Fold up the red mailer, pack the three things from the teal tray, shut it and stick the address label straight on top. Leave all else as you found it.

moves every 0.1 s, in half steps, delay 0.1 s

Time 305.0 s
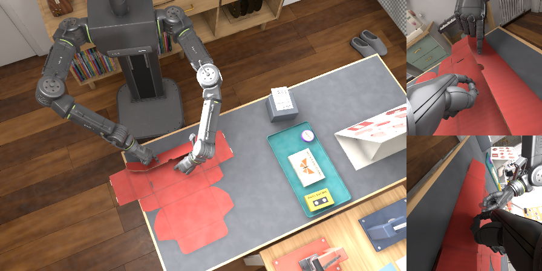C569 R444852351497591459600503500000t527566579i524592603m504534554r492532550l481531546e361781396 L487859353506598521580482557000t528434579i525408602m505466554r491468549l481469546e510797426

hold
hold
Ri498507497 Li501506502
hold
hold
Ri498506497 Li501505501
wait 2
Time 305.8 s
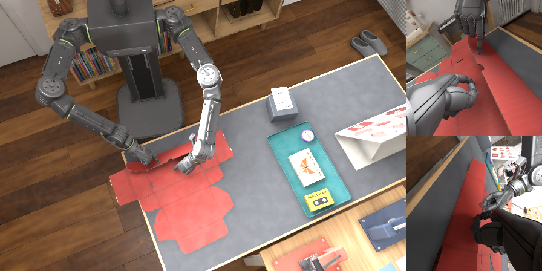C569 R444852351497591459600503500000t527566579i524593602m504534554r492532550l481531546e361781396 L487859353506598521581482557000t528434579i524408602m505466554r491468549l481469546e510797426

Ri498506497
Ri498505497 Li501506502
Li501507502
hold
Ri498504498
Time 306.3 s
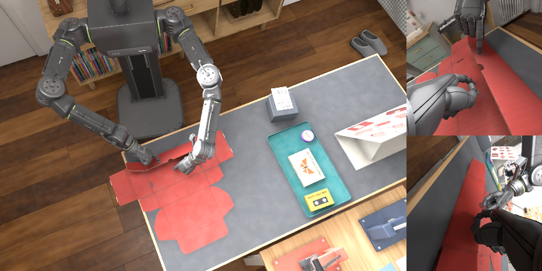C569 R444852351497591459600503500000t527566579i524593601m504534554r492532550l481531546e361781396 L487859353506597521581482557000t528434579i524408601m505466554r491468549l481469546e510797426

Li501506503
hold
Ri498505499 Li500507503
Ri498504499 Li500506502
Ri499505499
Ri498504499
hold
Ri498504500
hold
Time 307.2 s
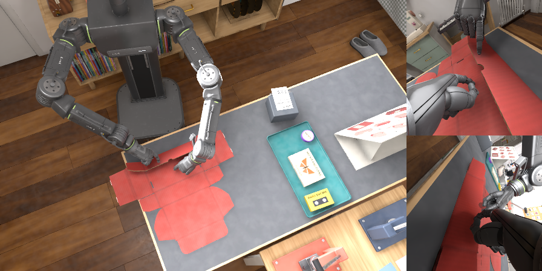C569 R444852351497591459600503499000t527566579i524592601m504534554r492532550l481531546e362781396 L487859353506598521581483556000t528434579i524408602m505466554r491468549l481469546e510797426

hold
Li501505501
hold
hold
hold
Li501506502
hold
Ri499505498
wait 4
Li501507503
hold
Li501506502
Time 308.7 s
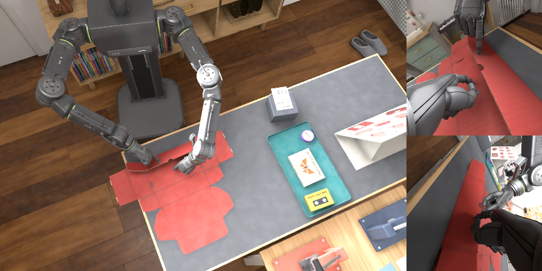C569 R444851351497591459600503499000t527566579i524592602m504534554r492532550l481531546e361781396 L487859353506598521581482556000t528434579i524408602m505466554r491468549l481469546e510797426

hold
hold
hold
hold
Ri498505498
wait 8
Li502505502
hold
hold
R497494510496504506500
R487472528493504505500
R479458547
R471454565
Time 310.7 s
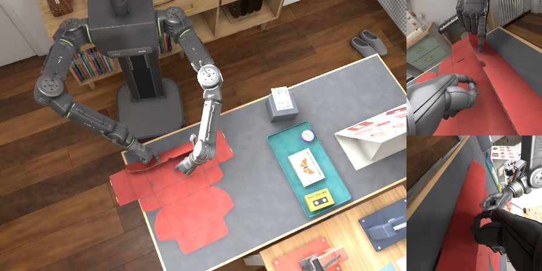C569 R443850353496590458600504499000t527566579i523595601m504534554r492532550l481531546e360778397 L488859352505598521581483556000t528434579i527408602m505466554r491468549l481469546e510797426

R465466576501502504500i500501500e455458517
R464480578506502504500e461468515 Li498505502
R473492558i501497501
Ri501496501 Li498504501
R492502514 Li498504501
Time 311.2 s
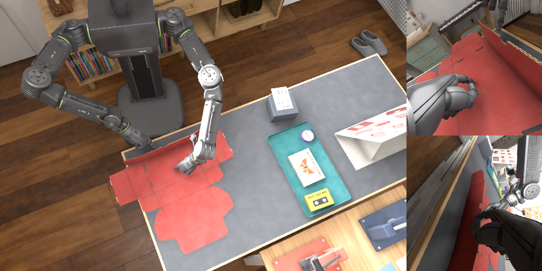C569 R437844366494591458600506498000t527566579i523595601m504534554r492532550l481531546e352770400 L488859353506598521581483556000t528434579i526408602m505466554r491468549l481469546e511797426

Ri501498501
Li497505502
hold
hold
R471496503504504499500
R443494503509512495500
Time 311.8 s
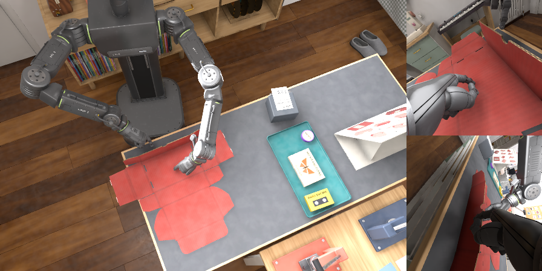C569 R436844367493591459600506497000t527566579i524592602m504534554r492532550l481531546e351770400 L487859353506598521581483556000t528434579i525408602m505466554r491468549l481469546e511797426

R436498501515524490500 Li497505502
R446504499521536483500
R463510497527544481500
R471512496528546478500e462526508 Li497505501
R473512496530548478500e467524509
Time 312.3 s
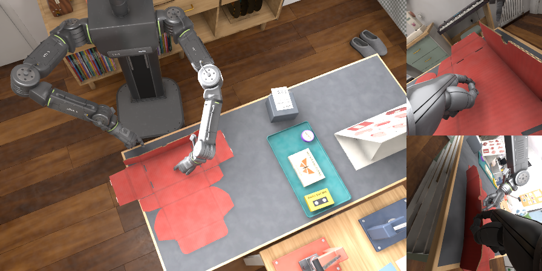C569 R426844368495595470598500480000t527566579i524592602m504534554r492532550l481531546e340772403 L487859353506598521581483556000t528434579i524408602m505466554r491468549l481469546e511797426

R473512496530548478500
R473512496530548478500
R473512496530548478500 Li497506502
R472512494528548478500
R473514496528548478500
